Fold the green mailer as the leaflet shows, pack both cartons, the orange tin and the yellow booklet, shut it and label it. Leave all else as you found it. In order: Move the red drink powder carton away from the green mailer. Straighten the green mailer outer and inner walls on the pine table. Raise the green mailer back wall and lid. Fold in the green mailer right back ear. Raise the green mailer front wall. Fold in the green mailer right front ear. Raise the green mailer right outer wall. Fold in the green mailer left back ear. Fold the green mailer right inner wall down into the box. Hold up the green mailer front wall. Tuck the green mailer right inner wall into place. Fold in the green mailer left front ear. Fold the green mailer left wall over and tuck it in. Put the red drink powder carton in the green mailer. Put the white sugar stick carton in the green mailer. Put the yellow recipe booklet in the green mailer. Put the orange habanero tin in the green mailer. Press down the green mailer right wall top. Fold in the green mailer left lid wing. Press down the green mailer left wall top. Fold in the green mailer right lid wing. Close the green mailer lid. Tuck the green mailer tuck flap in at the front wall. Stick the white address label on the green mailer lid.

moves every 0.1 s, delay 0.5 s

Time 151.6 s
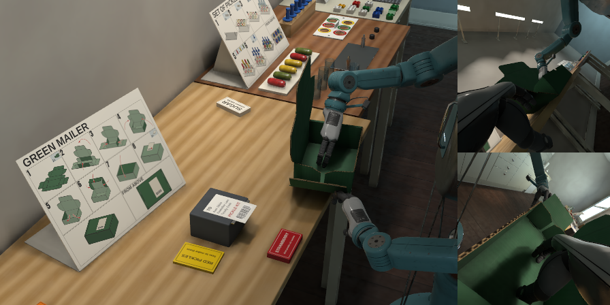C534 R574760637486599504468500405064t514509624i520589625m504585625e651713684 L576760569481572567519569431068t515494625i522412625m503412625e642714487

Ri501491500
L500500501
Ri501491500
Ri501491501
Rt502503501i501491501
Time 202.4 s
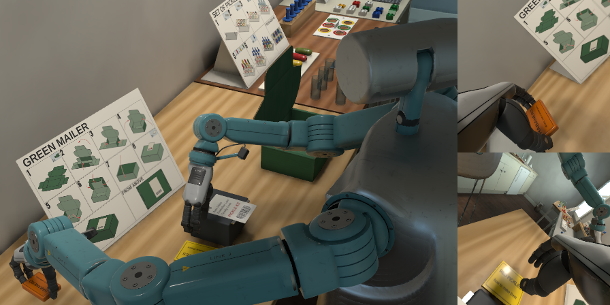C534 R484736533500600500463500407032t515523624i521569625m504571625e559700568 L403737484500600500580500440066t515495624i521414625m504414626e471676418

Rt500504500i500495500m500495500
Rt500504500i500495500m500495500
Rt500505500i500495500m500495500
Rt500505500i500495500m500495500
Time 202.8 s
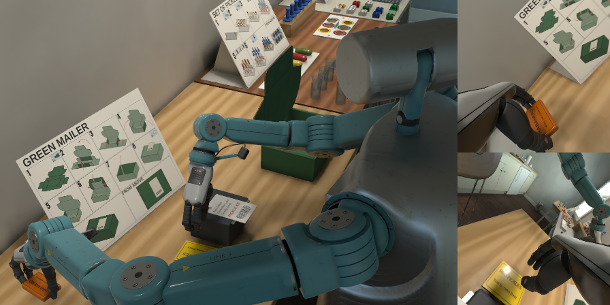C534 R484736533500600500463500407022t515527624i521564625m504565625e559700568 L403737484500600500580500440066t515495624i521414625m504414626e471676418

Rt500505500i500495500m500495500
Rt500505500i500495500m500495500
R495504502501501502500t500495500i500508500m500508500 L508494498500503500500
R487512505502502506500t500488500i500515500m500512500 L524483495500507500500
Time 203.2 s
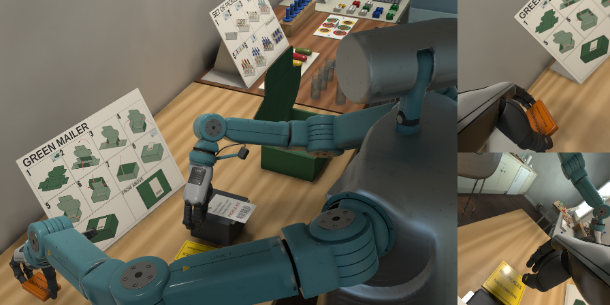C534 R484736533500600500463500407011t515532624i521558625m504559625e559700568 L403737484500600500580500440066t515495624i521414625m504414626e471676418

R482517507503503509500t500482500i500520500m500516500 L535481492500514500500
R480519508503504510500t500485500i500516500m500513500 L538490491500521500500
R479519508503504510500m500511500 L538498491500526499500
R479520508503504509500 L537500492500527499500
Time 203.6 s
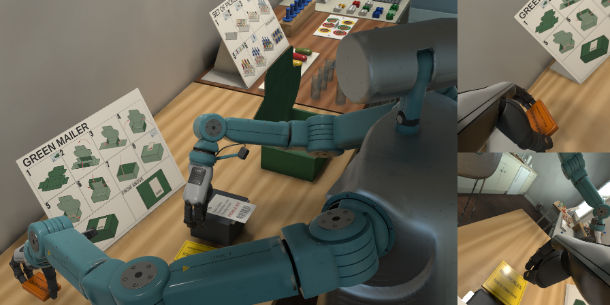C534 R484736533500600500463500407000t516538625i521553626m504553626e559700568 L403737484500600500580500440066t515495624i521414625m504414626e471676418

R482521507503503508500 L537500492500528499500
R486524506503503507500 L538500492500528499500
R491527504502502505500 L538500491500528499500
R496530501 L537500491500528499500e506497486
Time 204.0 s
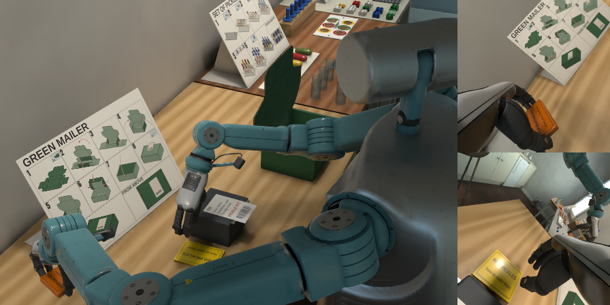C534 R477742536489599504459499409033t516522625i521572626m504569625e559701566 L415731481499600500567500426066t515495624i521414625m504414626e473673405

R505523498 L537501492500528499500e505497489
R516512495 L537501492500527499500
R523502492 L538500492500527499500
R526501491 L538500492500528499500
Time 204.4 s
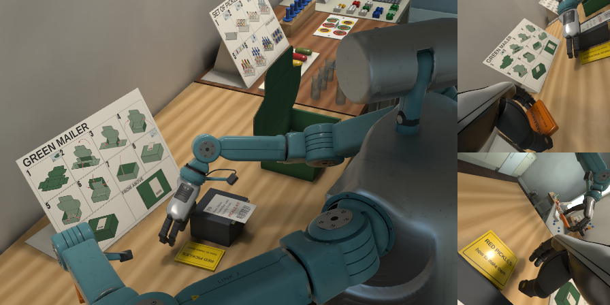C534 R469752539478597509455498411042t515518625i521576626m504575626e558703562 L431731478499600500532500405066t515495624i521414625m504414626e476673396

R525501490500500500500 L529500493500522499500
R525501490i500499500 L514500497500511499500
R525501490
R525501491
